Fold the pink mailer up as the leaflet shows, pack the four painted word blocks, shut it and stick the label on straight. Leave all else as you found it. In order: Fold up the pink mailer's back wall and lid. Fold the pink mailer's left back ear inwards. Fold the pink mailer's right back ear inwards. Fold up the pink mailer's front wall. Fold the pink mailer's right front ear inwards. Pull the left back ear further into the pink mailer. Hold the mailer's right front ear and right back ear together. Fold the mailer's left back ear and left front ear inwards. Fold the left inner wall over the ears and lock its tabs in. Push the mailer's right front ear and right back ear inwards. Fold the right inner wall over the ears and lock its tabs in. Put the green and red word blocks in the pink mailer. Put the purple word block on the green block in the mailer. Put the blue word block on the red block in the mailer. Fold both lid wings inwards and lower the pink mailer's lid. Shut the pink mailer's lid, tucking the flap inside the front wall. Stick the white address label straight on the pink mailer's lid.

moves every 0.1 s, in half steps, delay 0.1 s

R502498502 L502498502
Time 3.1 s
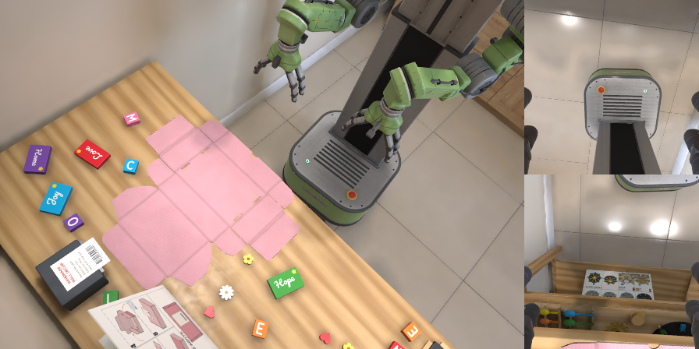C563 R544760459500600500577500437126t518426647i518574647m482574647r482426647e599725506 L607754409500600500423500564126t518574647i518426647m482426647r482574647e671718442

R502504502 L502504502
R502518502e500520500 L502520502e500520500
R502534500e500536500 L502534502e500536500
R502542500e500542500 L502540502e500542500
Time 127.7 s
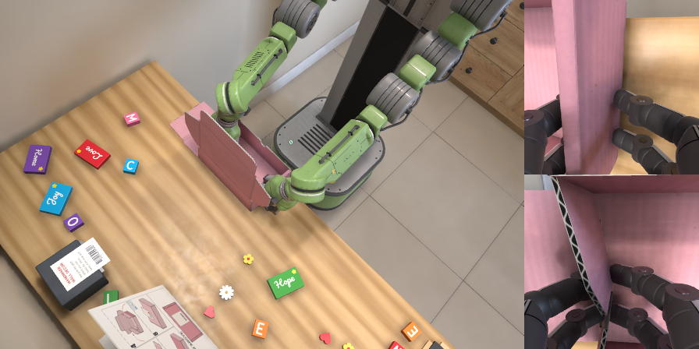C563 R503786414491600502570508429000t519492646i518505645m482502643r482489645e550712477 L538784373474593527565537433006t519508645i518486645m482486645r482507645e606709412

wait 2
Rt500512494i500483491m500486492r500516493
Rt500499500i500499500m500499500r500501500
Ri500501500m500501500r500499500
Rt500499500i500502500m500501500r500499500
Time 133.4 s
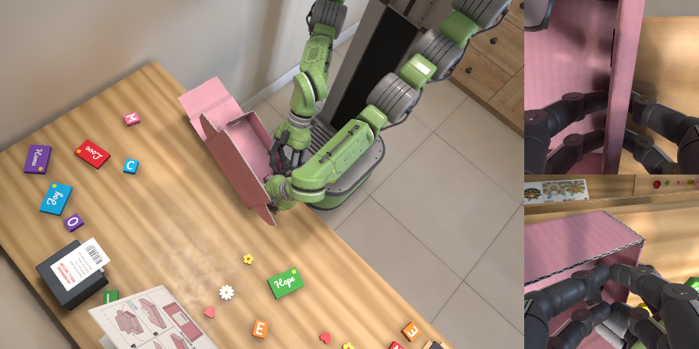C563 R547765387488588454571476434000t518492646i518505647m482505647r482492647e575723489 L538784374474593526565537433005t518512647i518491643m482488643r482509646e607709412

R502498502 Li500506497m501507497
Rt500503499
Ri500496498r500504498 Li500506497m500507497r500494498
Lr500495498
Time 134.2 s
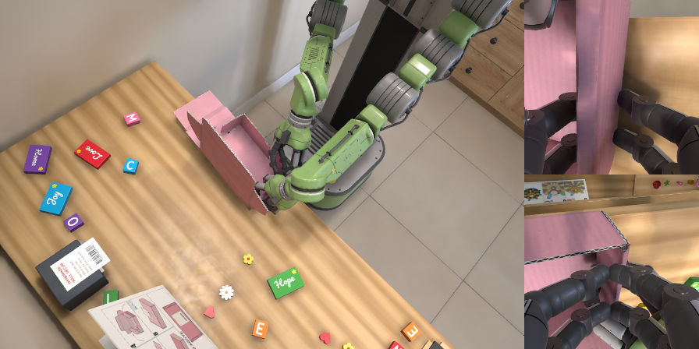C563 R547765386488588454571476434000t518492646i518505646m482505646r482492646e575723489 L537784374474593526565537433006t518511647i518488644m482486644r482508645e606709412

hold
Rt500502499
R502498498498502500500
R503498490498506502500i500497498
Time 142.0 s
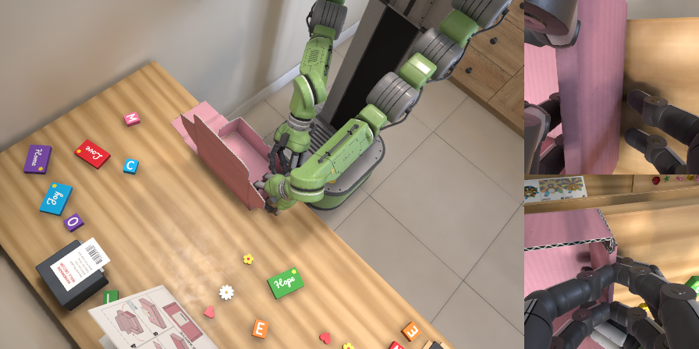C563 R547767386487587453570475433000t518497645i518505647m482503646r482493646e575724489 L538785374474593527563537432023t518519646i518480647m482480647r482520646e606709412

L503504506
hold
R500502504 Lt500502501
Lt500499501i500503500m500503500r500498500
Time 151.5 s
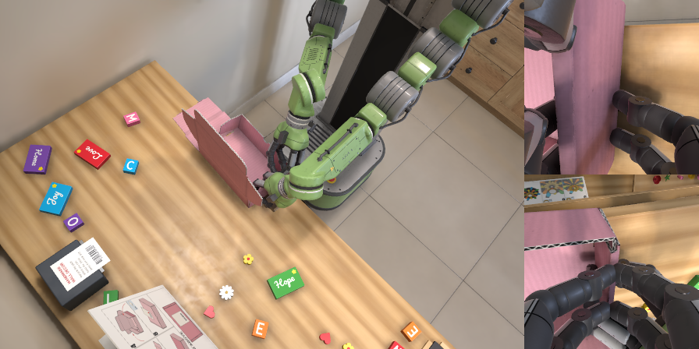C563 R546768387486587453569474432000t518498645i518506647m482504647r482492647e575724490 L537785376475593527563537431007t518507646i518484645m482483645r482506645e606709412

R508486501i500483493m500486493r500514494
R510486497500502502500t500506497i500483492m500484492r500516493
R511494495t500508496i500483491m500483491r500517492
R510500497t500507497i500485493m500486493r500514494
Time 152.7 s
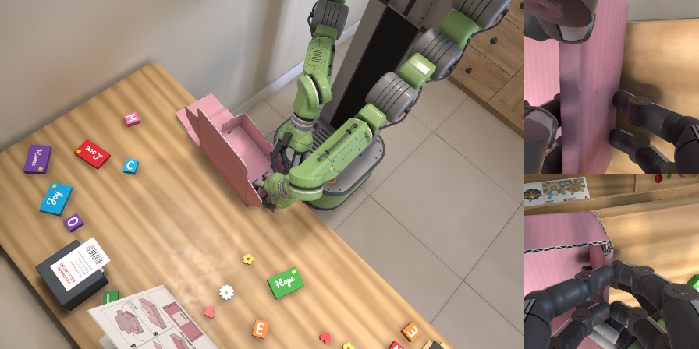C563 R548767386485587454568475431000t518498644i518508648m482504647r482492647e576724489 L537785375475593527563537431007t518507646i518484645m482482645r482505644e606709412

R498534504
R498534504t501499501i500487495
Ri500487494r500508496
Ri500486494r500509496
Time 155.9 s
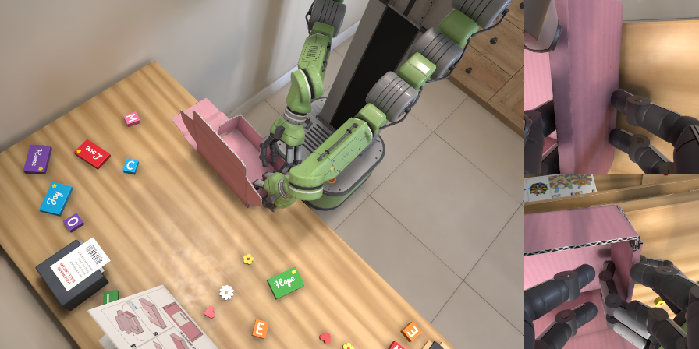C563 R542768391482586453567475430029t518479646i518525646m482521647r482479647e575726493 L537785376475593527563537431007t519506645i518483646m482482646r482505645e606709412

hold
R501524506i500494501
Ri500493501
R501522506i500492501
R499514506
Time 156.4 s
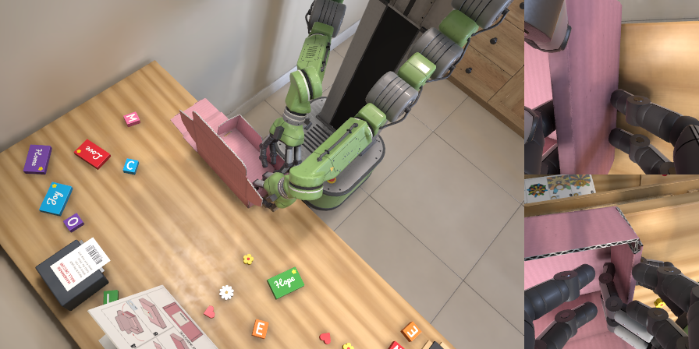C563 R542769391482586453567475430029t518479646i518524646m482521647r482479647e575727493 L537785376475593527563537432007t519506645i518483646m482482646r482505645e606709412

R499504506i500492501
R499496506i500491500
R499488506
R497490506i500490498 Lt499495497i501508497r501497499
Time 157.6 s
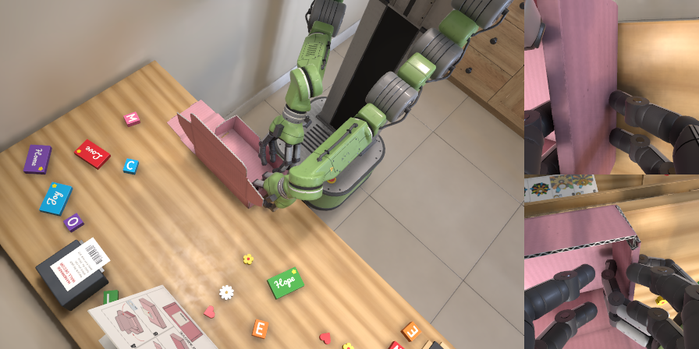C563 R541768392482586453567476430026t518479646i518521646m482521647r482479647e575726494 L537785376475593527563537432006t518505645i518482646m482483645r482505645e606709413

R495534511i500495500 Li501509497m501508497r501496499
R497534508 Li501509497m501508497r501496499
Ri500493501 Li501509497m501508497r501496499
hold
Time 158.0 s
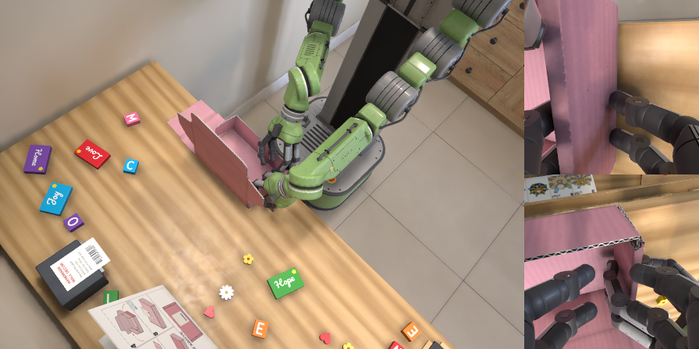C563 R541768392483586452567475430027t518479646i518522645m482521647r482479647e575727494 L537785376475593527563537432006t518505645i518482646m482483645r482505645e606709412

R499532508i500493502
hold
hold
R499536508i500493502
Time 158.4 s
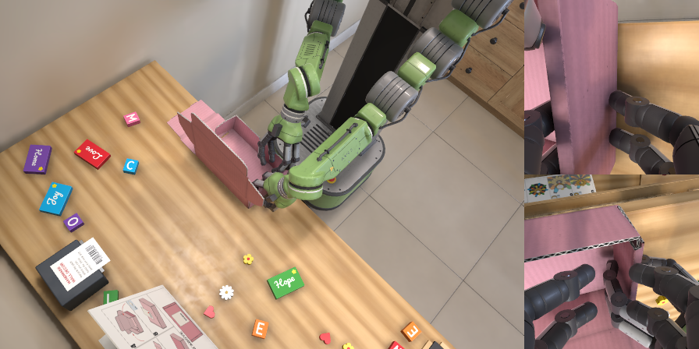C563 R541768392483586452567475430027t518479646i518522646m482521647r482479647e575727494 L537785376475593527563537432006t518505645i518482646m482483645r482505645e606709412

R497542508
R497546510i500493502
R497550510
R497554510i500492502
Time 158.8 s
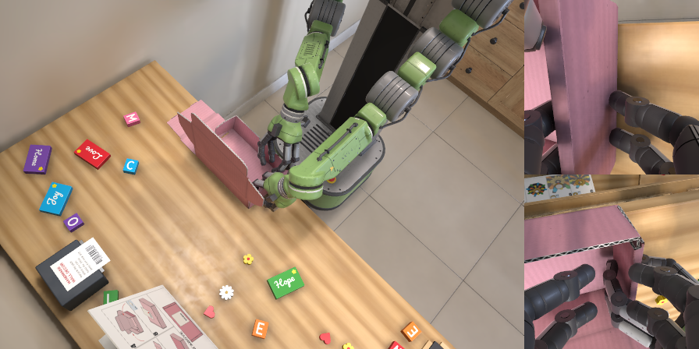C563 R541768392483586451567474430027t518479646i518522646m482521647r482479647e574727495 L537785376475593527563537432006t518505645i518482646m482483645r482505645e606709412

R495556511m500501499
hold
R497556510
Ri500492503
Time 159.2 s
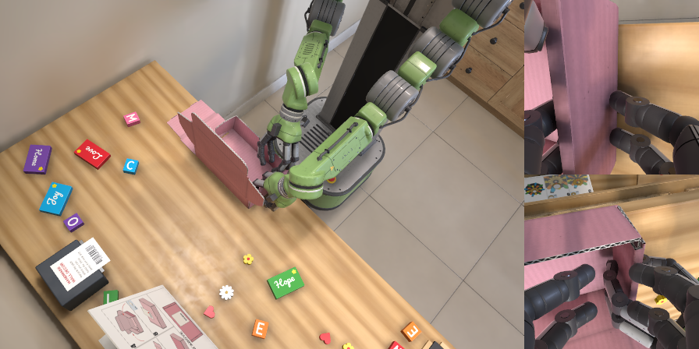C563 R541772394484587453567475430023t518479646i518518647m482521646r482479647e574729495 L537785376475593527563537431006t518505645i518483646m482483645r482505645e606709412

Ri500500501
Ri500504500
Ri500505500
R500492504i500507500m500499501 Lt501494497i500510495m500512495r500496498
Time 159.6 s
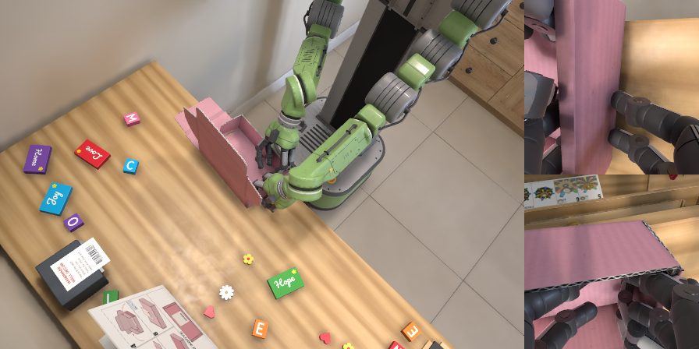C563 R540776393481587455567478429019t518479646i518514647m482522646r482479647e575729495 L537785375475593527563537431006t517506645i518484646m482482645r482505645e606709413

R489462511t500499501i500508500 Lt501490496i500514494m500517493r500491496
R474432523t500500501r500501500 Lt501490495i500515493r500490495
R456434539507502495500i500503499
R439458551515502490500i500500499 Lt500491496r500489495
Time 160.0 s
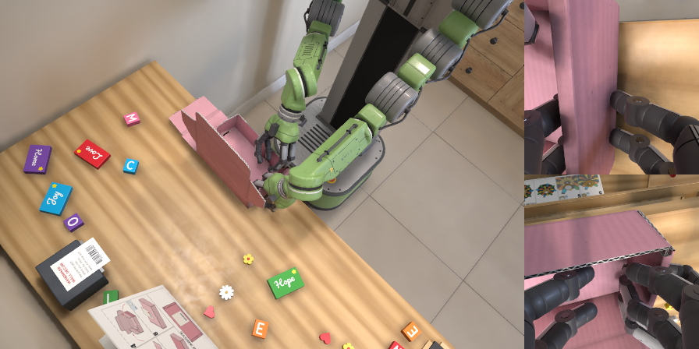C563 R537767396481587455567478429026t518479647i518521647m482521647r482479646e573726496 L537785375475593527563537431005t518505645i518484645m482484645r482505645e606709413

R428482560521502488500
R425498563522502485500t500501499i500499500
R421504563523500487500 L499498506489502491500
R421504563521498488500 L495496509478504480500
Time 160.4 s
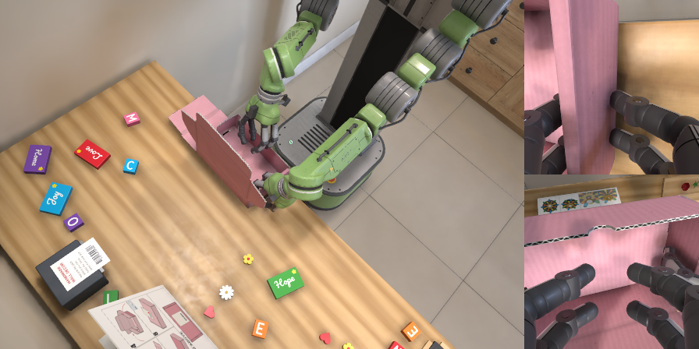C563 R522764408489594468564482425025t518480647i518520646m482521647r482480646e564720495 L537785375475593527563536431005t518505645i518484645m482483645r482505645e605709414

R421504565517494490500 L493494513473504477500
R421504563513492492500 L493494513473504477500
R420506561511490493500 L495496511471504475500
R420504559511490493500 L497496508473504477500
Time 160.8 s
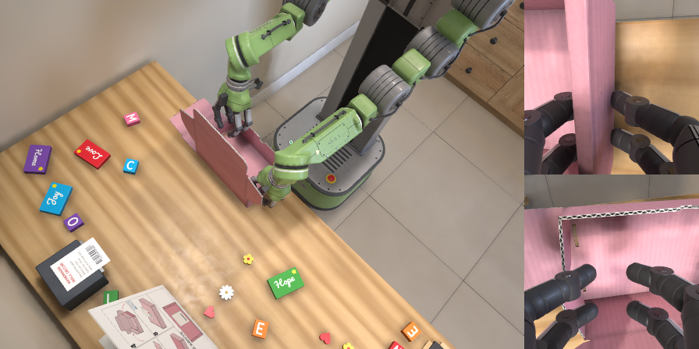C563 R503765423498598480567486427024t518480646i518520646m482521647r482480646e554715495 L536784377495600506565508424004t518505645i518485645m482485644r482506646e600709420

R420506559511490493500 L503496508484498486500t500490495m500512496r500487494
R428504554511490493500 L513496507493490495500
R456502537 L519498504498486498500i500513495m500511496r500486493
L518498502500486500500
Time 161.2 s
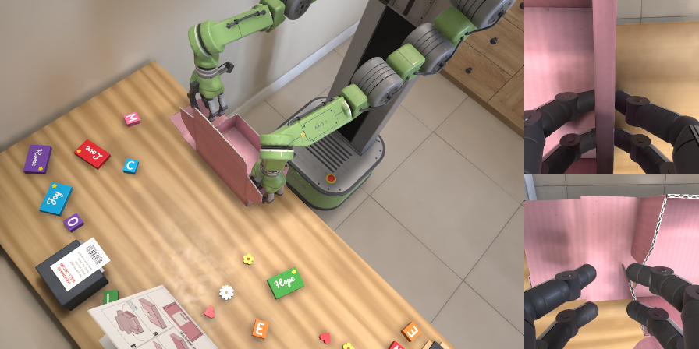C563 R489767433505599486571487431024t518480646i518520646m482521647r482480646e543711495 L537784377501600498568498426004t518506646i518485644m482486644r482506646e599710423

L514498500500490500500
Lt500492496i500509497m500508497r500489495
Lt500497498i500503499m500503499r500496498
Lt500501500i500499500m500499500r500501500
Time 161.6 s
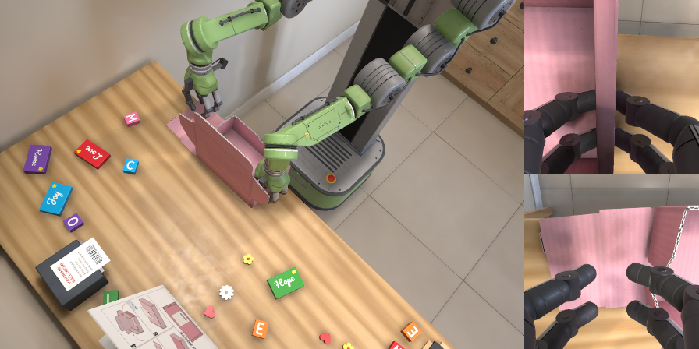C563 R489767434504599487571488431024t518480646i518520646m482521647r482480646e544711495 L539784377501600498572498430004t518506646i518485644m482485644r482506646e600710423

Lt500501500i500499500m500499500r500501500
Lt500501500i500498500m500498500r500502500
Lt500502500i500498500m500498500r500502500
Lt500507500i500494501m500493501r500507500
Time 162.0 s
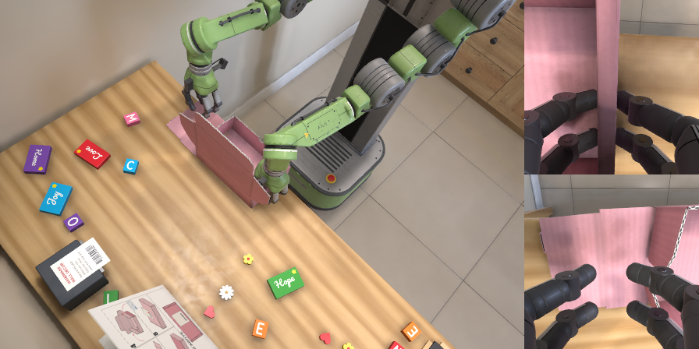C563 R489767434504599487571488431024t518480646i518520646m482521647r482480646e544711495 L538784377501600498572498430009t518508646i518483644m482483644r482509646e600710423

Lt500516500i500487501m500486501r500515500
Lt500519500i500482502m500482502r500519500
Li500487501m500487501
Li500494501m500494501
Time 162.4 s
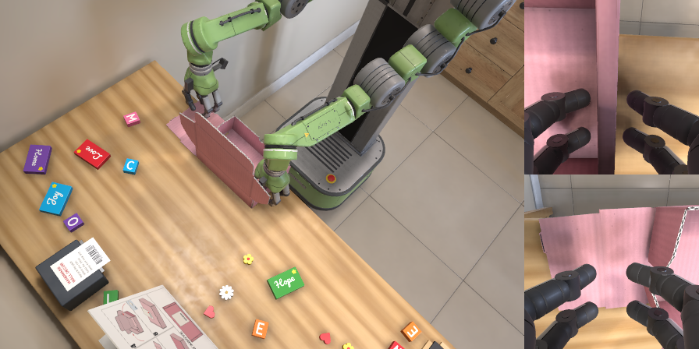C563 R489767434504599487571488431024t518480646i518520646m482521647r482480646e544711495 L538784377501600498572498430041t518526646i518469646m482468646r482524646e600710423

Li500500501m500500501
Li500502500m500503500
Li500504500m500504500
Li500504500m500504500
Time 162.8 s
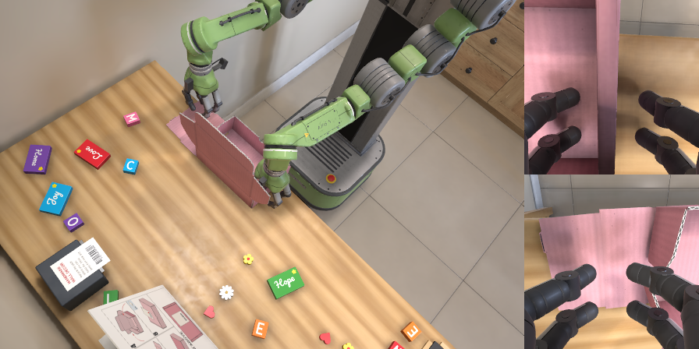C563 R489767434504599487571488431024t518480646i518520646m482521647r482480646e544711495 L538784377501600498572498430046t518529646i518467647m482467646r482529646e600710423

hold
hold
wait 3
R504498500 L504498502
hold
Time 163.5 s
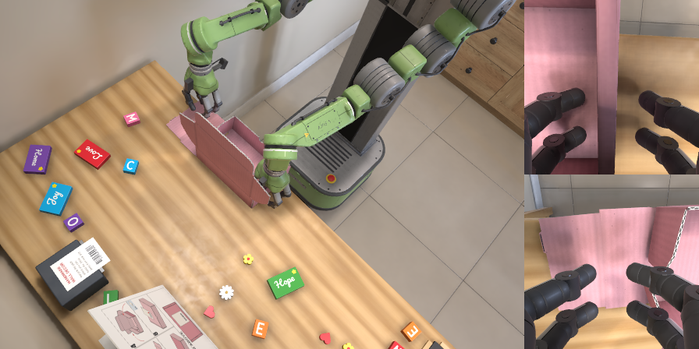C563 R489767434504599487571488431024t518480646i518520646m482521647r482480646e544711495 L538784377501600498572498430043t518529646i518470647m482470647r482529646e600710423

hold
hold
L509462511502500502500
L515424522
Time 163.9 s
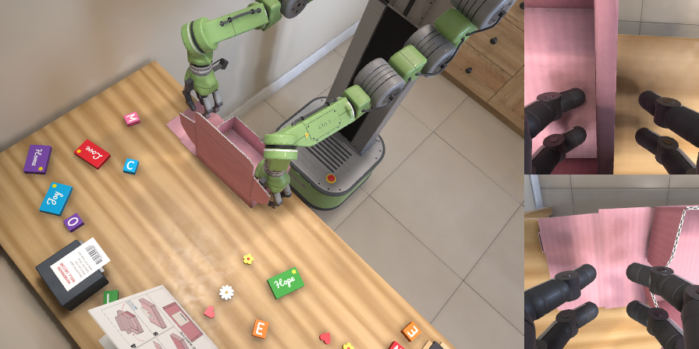C563 R489767434504599487571488431024t518480646i518520646m482521647r482480646e544711495 L539782378501600499572499431043t518529646i518470647m482470647r482529646e601710424

L512410537502498502500
L503424548
L479454561
L456484573
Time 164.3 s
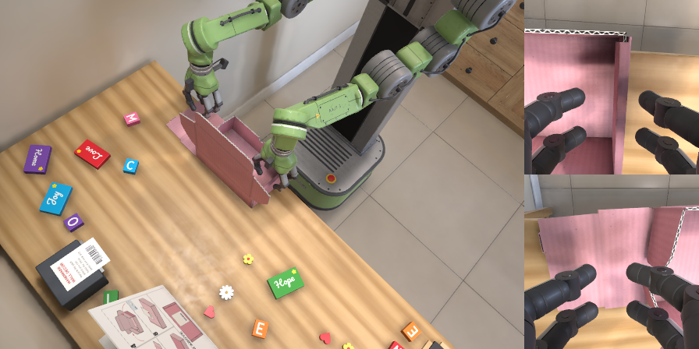C563 R489766434504599487571488431024t518480646i518520646m482521647r482480646e544711495 L537766389500600499573500431043t518529646i518470647m482470647r482529646e603707430

L447506579
L448518578502502500500
L460538575
L471554568500504502500
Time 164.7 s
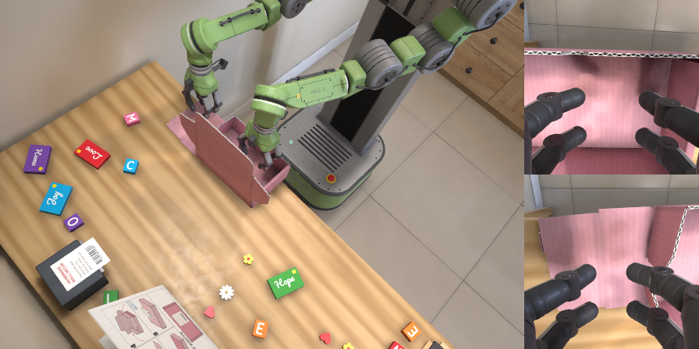C563 R489767434504599487571488431024t518480646i518520646m482521647r482480646e544711495 L527772405501600500572500430043t518529646i518470647m482470647r482529646e597706436

L482572554500504502500
L491576541
L503552528
L514518521
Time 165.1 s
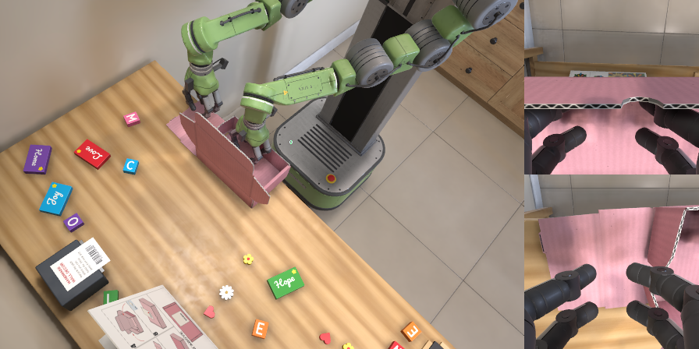C563 R489767434504599487571488431024t518480646i518520646m482521647r482480646e544711495 L525785412501600500571500429043t518529646i518470647m482470647r482529646e596712440

L513500511
L510496499
L518494462e502502480
Re496500496 L530496426500498500500e506502463
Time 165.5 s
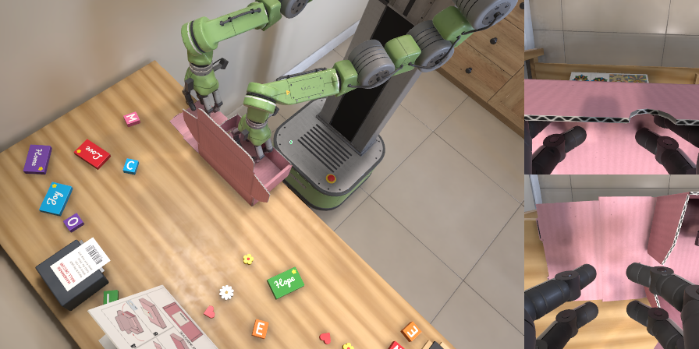C563 R489767434504599486571488431024t518480646i518520646m482521647r482480646e544711495 L527784410500600500571500429043t518529646i518470647m482470647r482529646e598714440

L531510420500496500500
L525524437
L516530468
L513538490
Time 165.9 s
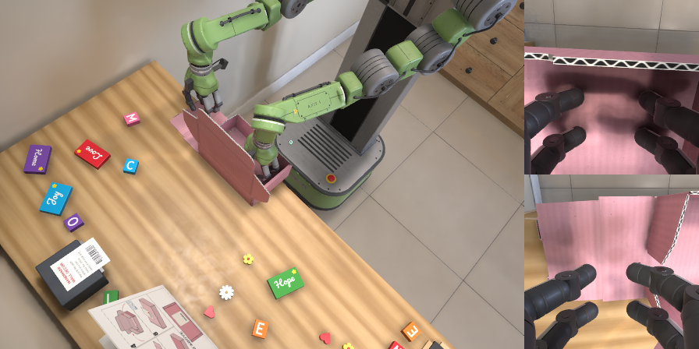C563 R489766434504599486571488431024t518480646i518520646m482521647r482480646e544711495 L531786398499600501572501430044t518529646i518468646m482469646r482528646e599714434

L510540499t501501501r500503501
Lt501502501
Lt500499501i500504500m500504500r500498501
Lt500496500i500509499m500509499r500493499
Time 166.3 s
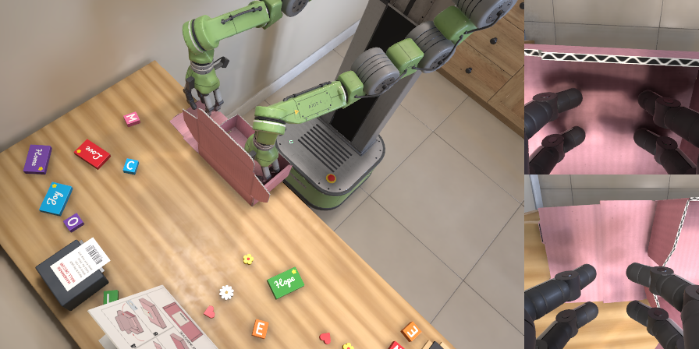C563 R490766435504599486571488431024t518480646i518520646m482521647r482480646e543711494 L531786398499600500571501430044t519529646i518468646m482469646r482528645e599714433

R500504496 Lt500494499i500511498m500511498r500490498
R498526504502502500500 Lr500492498
R499552510502504500500 Lt500496500i500507500m500507499r500498500
R497566506 Lt499499501i500502501m500502501r500503501
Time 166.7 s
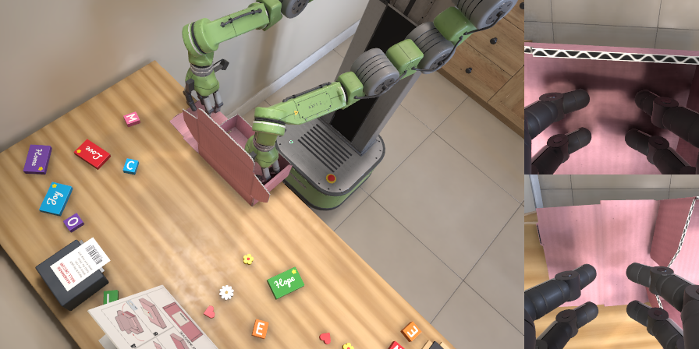C563 R490774436504599487570488430024t518480646i518520646m482521647r482480646e544713495 L531786397499600500572500430034t519526644i518475644m482476644r482520644e598714433

R500566496 Lt499501502i500500502m500499502r500505502
R515544474 Li500498502m500498502r500506502
R539522453 Lt500502502i500497502m500497502r500506502
R559504439500500500500 Lm500496502r500506502
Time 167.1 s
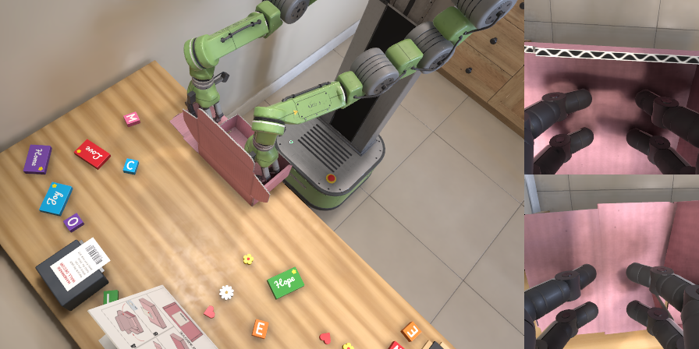C563 R493781431504599487570488430024t518480646i518520646m482520647r482480646e545717493 L531786397500600499572500431034t519526645i518476644m482477645r482521645e598714433

R575502437502500498500 Li500496502m500495502r500507502
R585500450506500495500 Lt499502502
R585502468507498493500m500500499 Li500496502
R561502487507498493500 Lt499503502m500495502
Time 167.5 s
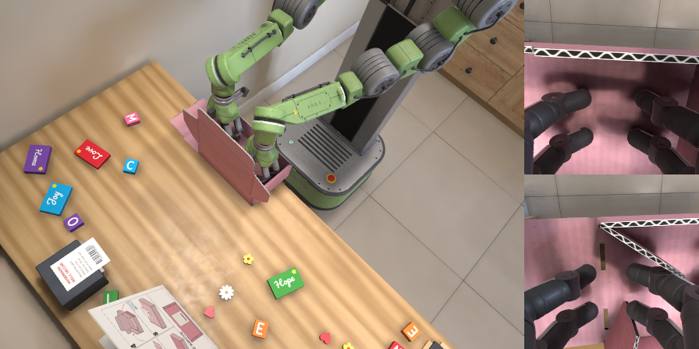C563 R510781422506599490570488429023t518480646i518520646m482520647r482480646e552716489 L531786397500600499572500431034t519526645i518475645m482476645r482522645e598713433

R530502499 Li500496502
R508500501502500496500
hold
hold
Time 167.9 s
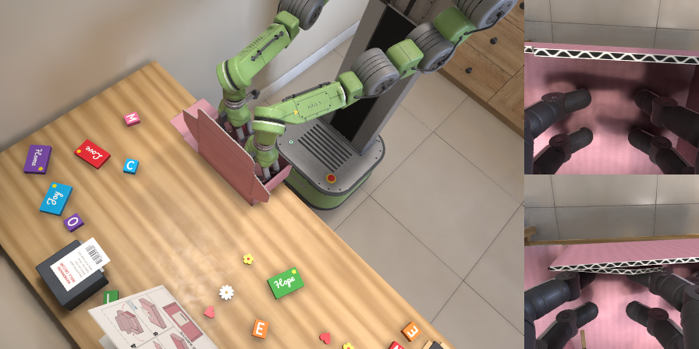C563 R514781422509599492570488429024t518480646i518520646m482520646r482480646e554716489 L531786397500600499572500431034t519526645i518475645m482476645r482523645e598713433

hold
Lm500495502
R494502503
R467502530
R438502559
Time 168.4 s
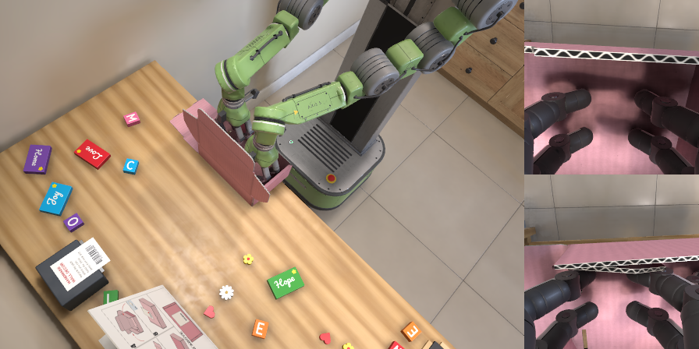C563 R510781426509599492570488429024t518480646i518520646m482520646r482480646e553716490 L531786397499600499572500431034t519526645i518475645m482476645r482523645e598713433

R420502575
R416504574500500502500
R413502550496500504500
R422502519493502509500
